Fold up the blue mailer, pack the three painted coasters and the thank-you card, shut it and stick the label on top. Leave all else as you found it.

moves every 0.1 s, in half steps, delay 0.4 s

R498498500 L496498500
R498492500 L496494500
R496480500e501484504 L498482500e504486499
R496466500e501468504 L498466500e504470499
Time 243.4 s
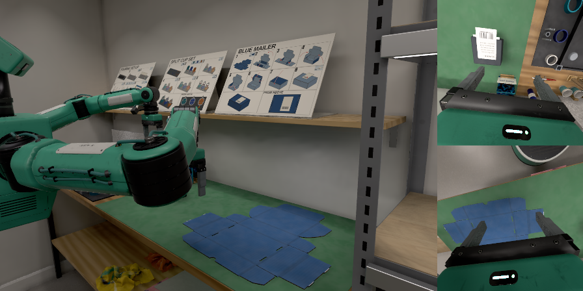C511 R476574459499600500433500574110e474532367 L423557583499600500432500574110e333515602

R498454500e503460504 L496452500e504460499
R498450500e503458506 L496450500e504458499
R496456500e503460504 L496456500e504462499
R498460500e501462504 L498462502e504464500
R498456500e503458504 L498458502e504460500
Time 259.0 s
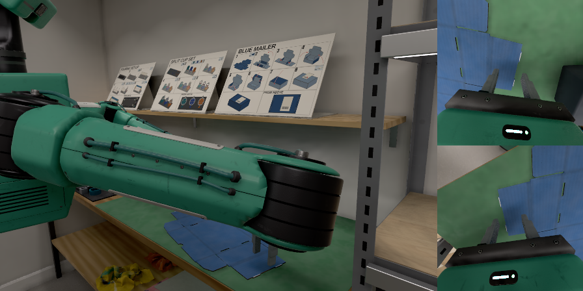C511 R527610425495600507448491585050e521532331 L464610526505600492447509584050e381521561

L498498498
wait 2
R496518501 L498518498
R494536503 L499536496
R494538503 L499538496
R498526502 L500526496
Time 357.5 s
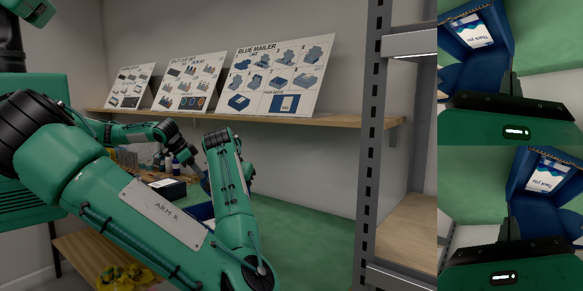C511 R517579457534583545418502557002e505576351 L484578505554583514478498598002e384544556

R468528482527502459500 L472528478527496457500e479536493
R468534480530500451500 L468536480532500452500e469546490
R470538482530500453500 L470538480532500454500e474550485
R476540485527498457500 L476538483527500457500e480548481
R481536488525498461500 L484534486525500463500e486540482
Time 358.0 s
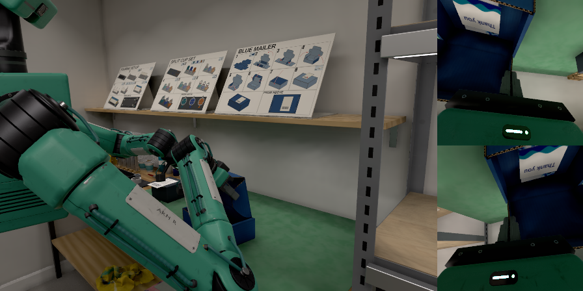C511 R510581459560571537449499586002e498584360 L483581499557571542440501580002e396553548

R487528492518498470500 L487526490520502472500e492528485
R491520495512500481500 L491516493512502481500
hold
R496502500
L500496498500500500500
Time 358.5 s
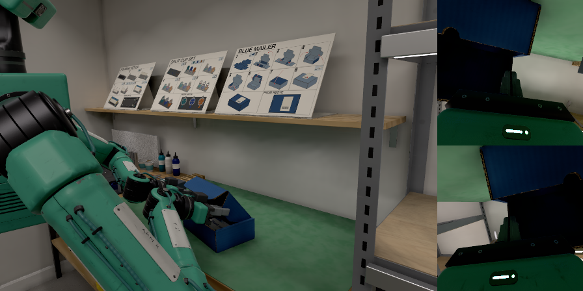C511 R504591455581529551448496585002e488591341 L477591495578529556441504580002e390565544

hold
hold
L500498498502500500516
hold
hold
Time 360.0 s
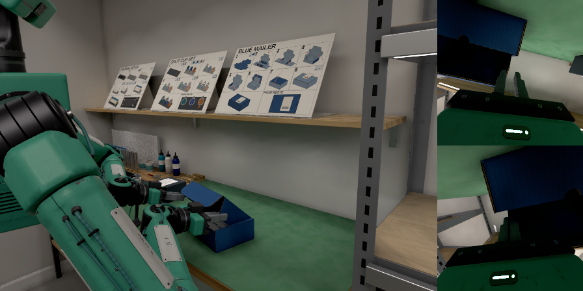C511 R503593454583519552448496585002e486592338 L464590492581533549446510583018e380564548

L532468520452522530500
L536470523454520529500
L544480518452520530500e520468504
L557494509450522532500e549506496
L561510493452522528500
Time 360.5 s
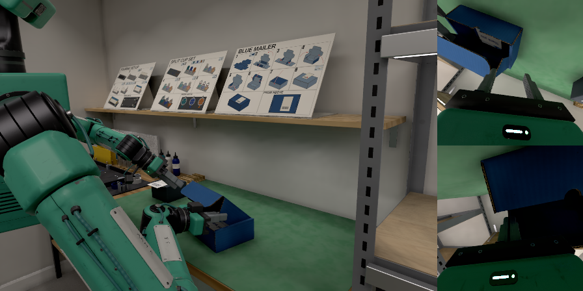C511 R503593454583519552448496585002e486592338 L463583499569572504457536583060e360537562

L551534476461518523500
R500500500500498500516 L532540472474510517500
L512522483487504506500
L501504494
hold
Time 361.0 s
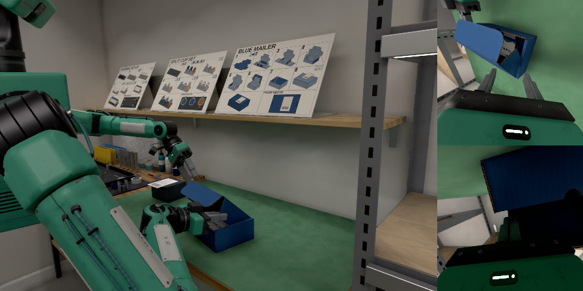C511 R503593454583519552448496585002e486592338 L476580502544579458459559569060e368532562

R484492486498500502500
R457484460495500505500
R455478442488500519500
R489476440475500539500
R514470453463500556482e527484509
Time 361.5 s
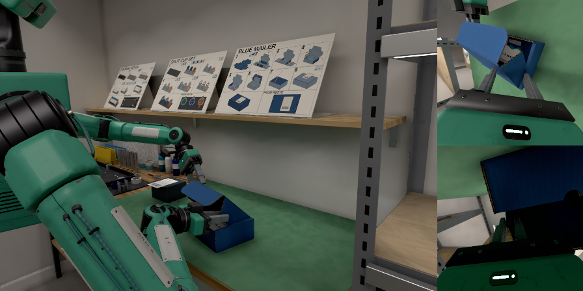C511 R503593454583519553447496585018e486592338 L481586499536576446458565563060e374537560

R513456477460498562500e534494565
R498444498460496560500e543494606
R491450507468496548500e539490610
R488460513475498537500e562454584
R489466511476498533500e600400555
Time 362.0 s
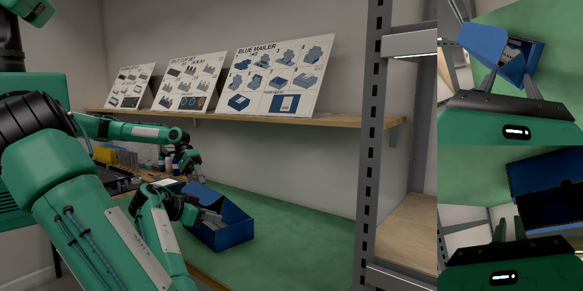C511 R498588442574549547448498585015e487590334 L481585499537576446458565563060e374537560

R479472522476498535500e608370554
R454482545471498543500e586378583
R435496567470498545500e554404603
R436520579477500536500e526432598
R449532568485500524500e511454574
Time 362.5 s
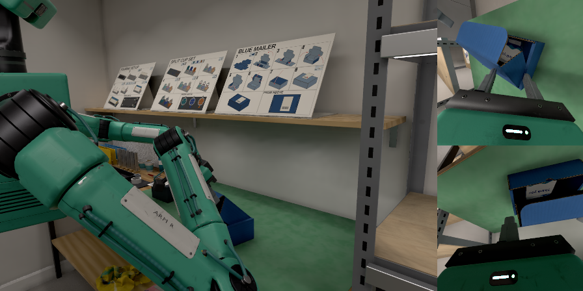C511 R496577444543585529445499584000e503579356 L481586499536576446458565563060e374537560

R473520537e503476539
R491504509500500504500
R498500498
hold
hold
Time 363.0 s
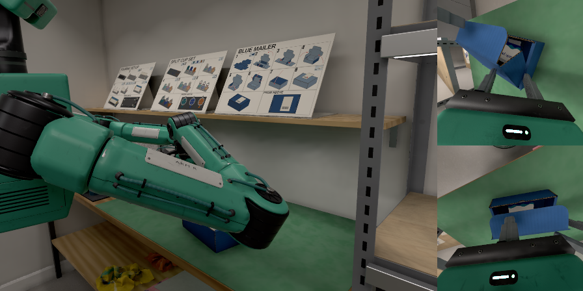C511 R483579460513599508444501583000e516556379 L481586499536576446457565563060e374537560

hold
R502500498
hold
hold
hold
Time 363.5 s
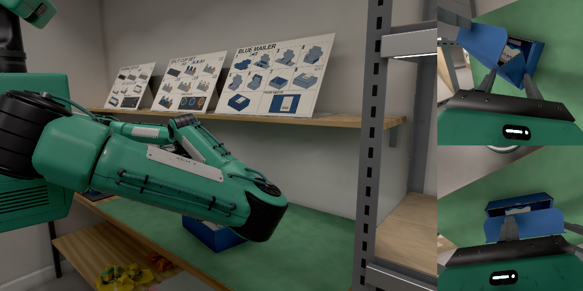C511 R482580461512599507444500583000e516555380 L481586499536576446458565563060e374537560

R500510500e507488495 L491502495
R504524500e511478489 L481508492
R506532501e514474488 L481512492
R506536501e511478489 L487512490
R506538503e505494493 L491512491
R508538503 L489514491
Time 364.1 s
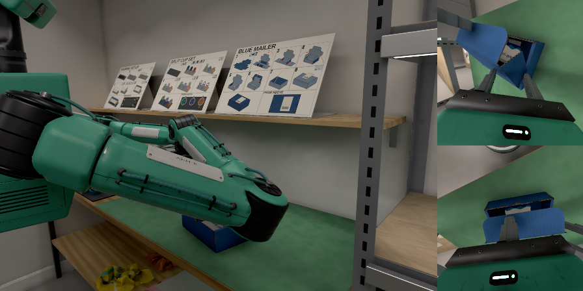C511 R482581461511599508444500583000e517554379 L480586499536576446458565563060e374537560

R508540503 L487520490
R506538501 L485526488
R500534498 L485528488
R493524495 L487528490
R483508488 L487534490
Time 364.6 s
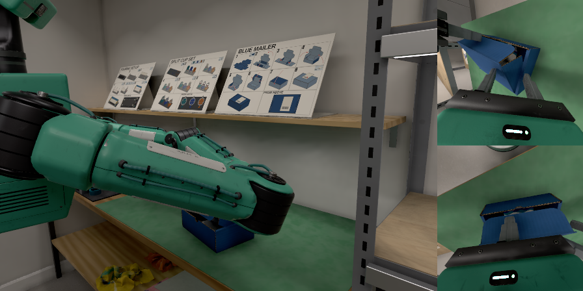C511 R484591462511599507444500583000e518551377 L477590497537576446457565563060e371538560

R474492483 L489538491
R471468486 L491538493e504508497
R474452495 L495536495e506508497
R484464498 L496528498e507512495
L498522498
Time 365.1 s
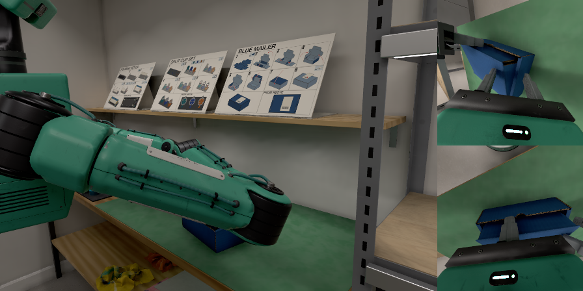C511 R483599462511599507444500583000e517555375 L473597495537576446457565563060e369542560

L500510498
hold
hold
hold
R519488494502500502500 L486456518502498502476
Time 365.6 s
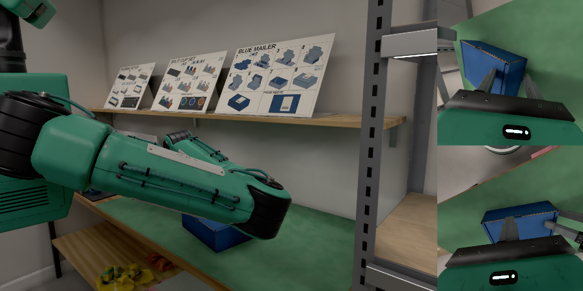C511 R478591460512599508444500583000e517553378 L472606494536576446458565563060e369544559

R538476489503498504500 L469416542502494500500
R546474488503498506500 L448414562500480496500
R543478491503500508500 L429438572497466494500
R546482500503500508500 L422456579497454492500
R550486504503500508500 L420468579497446490500
R549490508503500508500 L422478573497446490500
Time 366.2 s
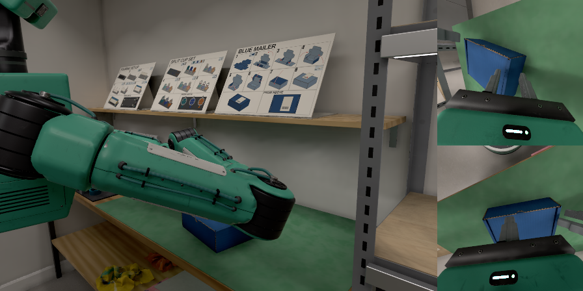C511 R482589459510599509444498583000e519552374 L469598499537576448456564563036e364540561

R549494508503500508500 L425482569497446490500
R549494512503498510500e505488491 L427490568497444490500
R549494514503498510500 L427496566497444492500
R546496518505500511500 L430500560497446492500
R540498517505500511500 L437500553497448490500
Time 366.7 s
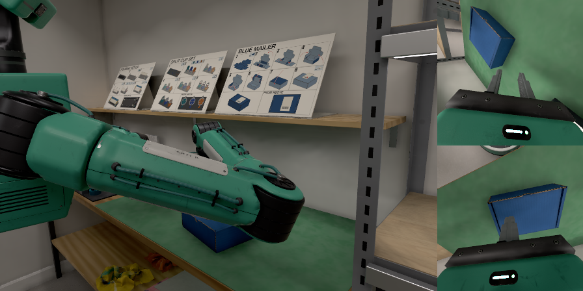C511 R495585460501599511444492582000e521549367 L449587519562572468439570538036e327528559

R527498511 L442502547497448490500
R510498503500500502500 L444502544497448492500
L460502531499460492500
L478500517499476494500
L489500509499486496500
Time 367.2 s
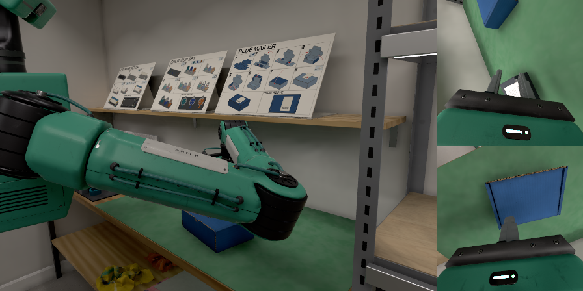C511 R508584465491599514445483582000e521547366 L430586536576565502435576504036e304515548

L491500507500488498500e498510500
L489500505500488498500
L489500505500488498500
L487500504500488498500
Re500498502 L487500506500488498500e493514495
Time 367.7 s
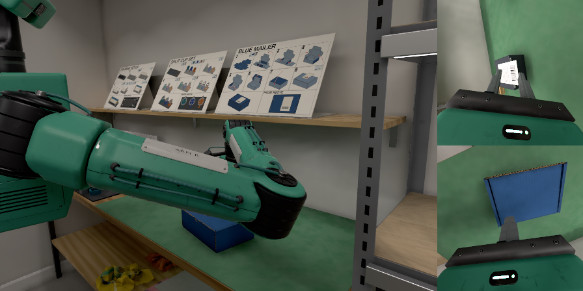C511 R509584465490599514445483582000e521547367 L421587544576561525442580483036e298511545

Re500498504 L487500508500488498500e487522490
Re500500500 L491498507500488498500e489526491
hold
hold
L499500496
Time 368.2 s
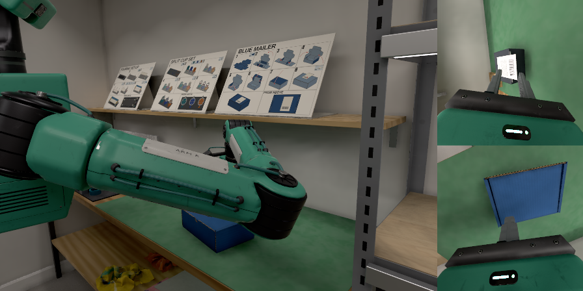C511 R509584465490599514445483582000e521547367 L418588546573559533446580476036e296512543

hold
hold
hold
hold
R499498496 L500496496
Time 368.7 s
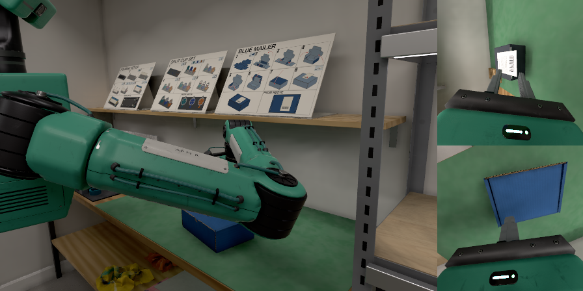C511 R509584465490599514445483582000e521547367 L417588547572559537448581473036e295515542

hold
L500498496
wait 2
L500498498513510506500
L500498498536528515500
L500500498556542523500
L502502498567550528500
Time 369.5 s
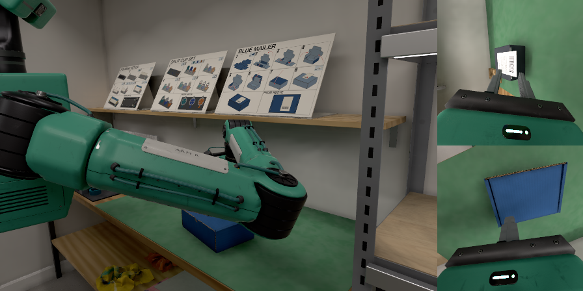C511 R509584465490599514445483582000e521547367 L417588547572559537448581473036e295515542

L502502496574554533500
L502502498578556534500
L500500498578556534500
L500500498578556534500
L502502496576554534500
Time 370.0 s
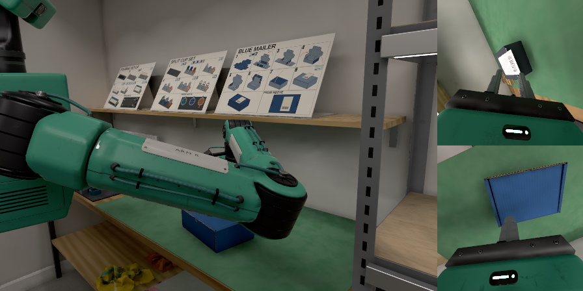C511 R509584465490599514445483582000e521547367 L417588547573557537434573519036e296515543

L502502498578552534500
L502502498580552534500
L502500496580552534500
L500500496578550534500
L500500498580548534500
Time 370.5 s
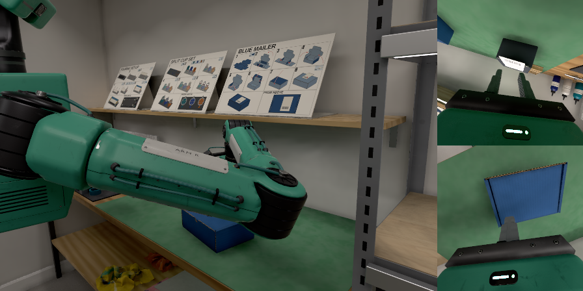C511 R509584465490599514445483582000e521547367 L418589547576553538449511585036e297514544

L502502498580548534500
L502502498580548536500
L502502498573542531500
L500500496559536525500
L500498496538522517500
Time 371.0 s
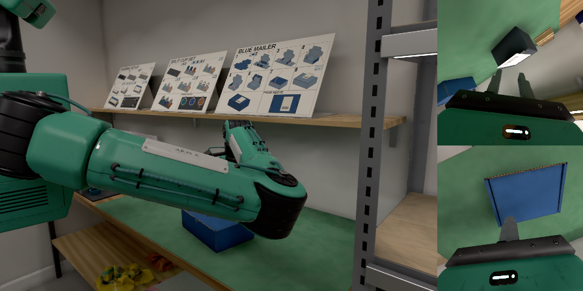C511 R509584465490599514445483582000e521547367 L418590547577550539501437578036e299514545

L498498498517508506500
L500498498504502500500
hold
hold
L498508502505498491500
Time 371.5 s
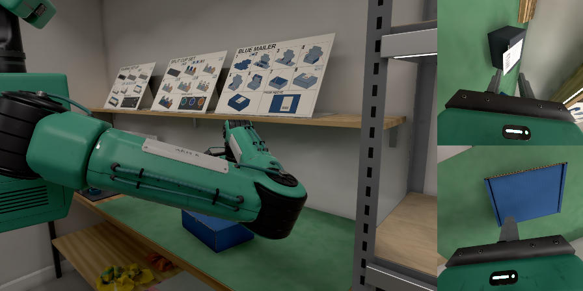C511 R509584465490599514445483582000e521547367 L419591547579547540541412523036e300514546

L499522506513498475500
L503530506516498466500
R500500498 L509528505519500462500
L521522509516500466500
L535514514513500473486
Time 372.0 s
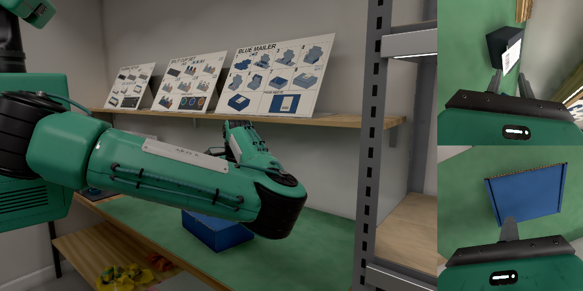C511 R509584465490599514445483582000e521547367 L419591548579546540541411521036e301515547

L533506512508500483500
L518500504505500493471
hold
hold
L498488498
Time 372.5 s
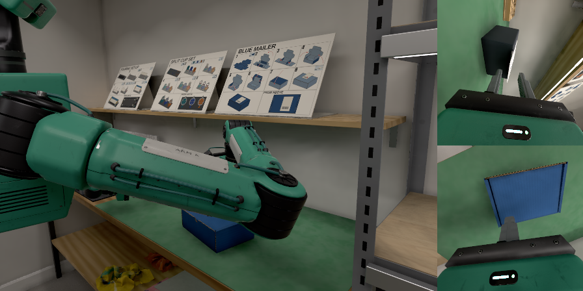C511 R509584465490599514445483582000e521547367 L423598551588512546511401506029e314527553

L497474496
L491450493
L483426490
L485436492
L493470495
